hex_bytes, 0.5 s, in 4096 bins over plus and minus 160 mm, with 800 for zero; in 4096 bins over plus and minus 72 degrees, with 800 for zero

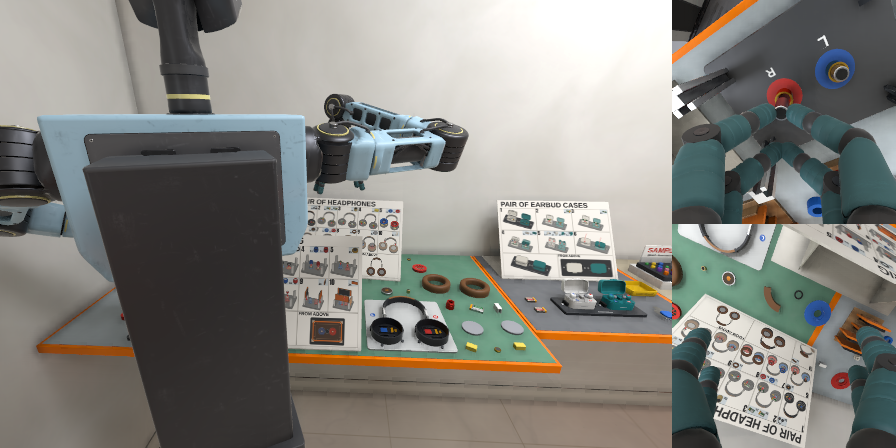R 11 211 896, 0 100 0, -93 0 -36, 112, tips 19 -66 131, 19 66 131, -19 66 131, -19 -66 131. L -443 529 752, 4 100 -3, -84 5 54, 7, tips 19 9 130, 19 -14 130, -19 -7 131, -19 4 131. Base. Camera 590, 0 35 94, 100 0 0

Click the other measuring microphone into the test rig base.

8008008008008008000008008008008008008008008008008008008007F28098AA800800800FFF800800800800800800800800800800800800800800800
